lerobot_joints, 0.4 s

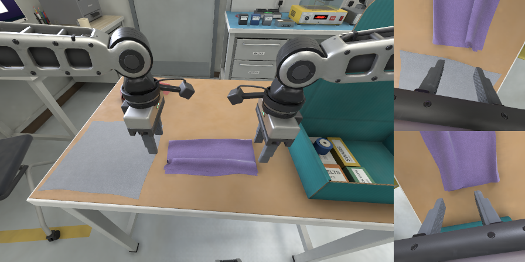R joints 113 47 -115 122 100 -76 -14, 365 -173 72, -1 0 -100, 99 -12 -1, 50. L joints 103 31 -102 109 99 -82 -20, 398 84 80, 0 -1 -100, -99 12 -1, 50. Torso joints 318. Base. Head -3 46. Camera 120 -4 392, 70 -4 -72, -5 -100 0
{"right_j1.pos": 113.3, "right_j2.pos": 47.3, "right_j3.pos": -115.0, "right_j4.pos": 121.5, "right_j5.pos": 100.1, "right_j6.pos": -75.9, "right_j7.pos": -13.7, "right_grip.pos": 46, "left_j1.pos": 102.8, "left_j2.pos": 30.9, "left_j3.pos": -101.5, "left_j4.pos": 108.8, "left_j5.pos": 98.7, "left_j6.pos": -81.6, "left_j7.pos": -20.4, "left_grip.pos": 46, "t1.pos": 317.9, "forward.pos": 0.0, "left.pos": 0.0, "turn_left.pos": 0.0, "pan.pos": -2.9, "tilt.pos": 45.9}

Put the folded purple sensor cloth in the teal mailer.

{"right_j1.pos": 114.2, "right_j2.pos": 48.0, "right_j3.pos": -114.3, "right_j4.pos": 121.5, "right_j5.pos": 101.3, "right_j6.pos": -77.2, "right_j7.pos": -14.4, "right_grip.pos": 46, "left_j1.pos": 103.8, "left_j2.pos": 32.3, "left_j3.pos": -100.6, "left_j4.pos": 109.1, "left_j5.pos": 100.0, "left_j6.pos": -83.0, "left_j7.pos": -21.5, "left_grip.pos": 46, "t1.pos": 317.8, "forward.pos": -0.1, "left.pos": 0.0, "turn_left.pos": 0.0, "pan.pos": -2.9, "tilt.pos": 45.9}
